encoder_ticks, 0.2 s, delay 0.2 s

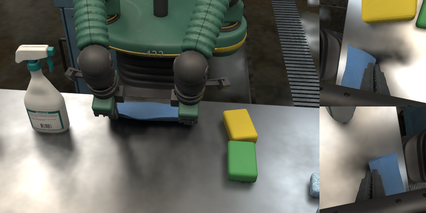R joints -11 38 3 90 3 72 102, 441 -87 38, -36 -1 -93, -93 0 36, 3. L joints 2 38 16 92 -6 72 -74, 441 119 37, -36 0 -93, 93 1 -36, 3. Torso joints 614. Base. Camera 1203 131 786, -73 -9 -68, -11 99 -1
1920,2482,2080,3071,2082,2873,3210,3,2074,2483,2233,3094,1983,2865,1202,3,614,0,0,2048

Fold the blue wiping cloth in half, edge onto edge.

1928,2632,2071,2835,2078,2960,3197,7,2054,2627,2219,2866,1961,2947,1187,7,614,0,0,2048
